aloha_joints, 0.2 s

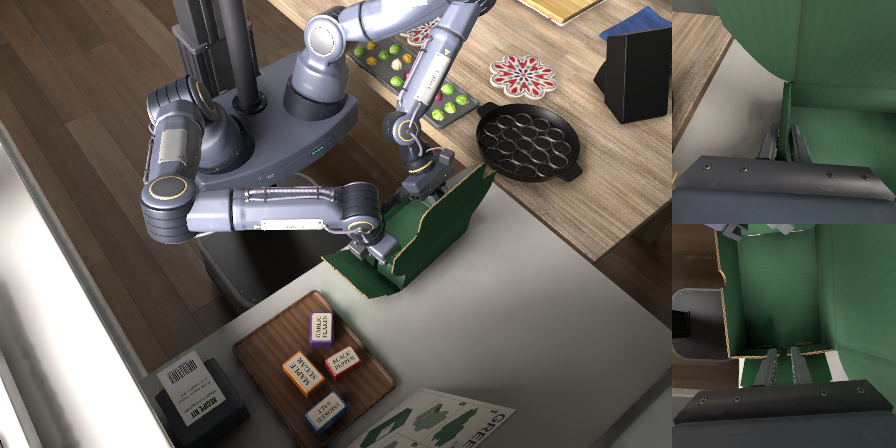R joints 22 69 66 84 -66 75 -43, 524 -39 66, -3 26 -96, 99 12 1, 20. L joints 24 50 40 121 -125 59 107, 516 177 26, 64 15 -75, 13 -99 -9, 16. Torso joints 431. Base. Camera 957 -467 1034, -46 34 -82, 61 79 -1
[0.425, 0.880, 0.693, 2.115, -2.182, 1.036, 1.869, 0.14, 0.382, 1.196, 1.155, 1.461, -1.157, 1.313, -0.758, 0.18, 0.431, 0.000, 0.000, 0.000]

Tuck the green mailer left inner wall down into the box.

[0.408, 0.934, 0.657, 2.101, -2.228, 1.081, 1.911, 0.09, 0.381, 1.203, 1.147, 1.458, -1.158, 1.316, -0.759, 0.20, 0.429, 0.000, 0.000, 0.000]
